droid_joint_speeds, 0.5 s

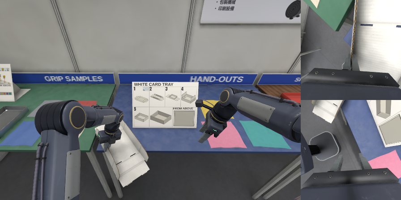R joints 0 15 -2 97 -6 63 -70, 458 -227 1013, 9 25 -97, 94 -34 0, 50. L joints -10 52 -10 82 -32 66 57, 507 240 834, -20 30 -93, 52 -77 -37, 2. Torso joints 483. Base. Camera 60 0 1511, 80 0 -61, 0 -100 0

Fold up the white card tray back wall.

[0.00, 0.00, 0.00, 0.00, 0.00, 0.00, 0.00, 0.55, 0.24, -0.27, 0.13, 0.29, 0.13, -0.45, -0.19, 1.00, 0.000, 0.000, 0.000, 0.000]
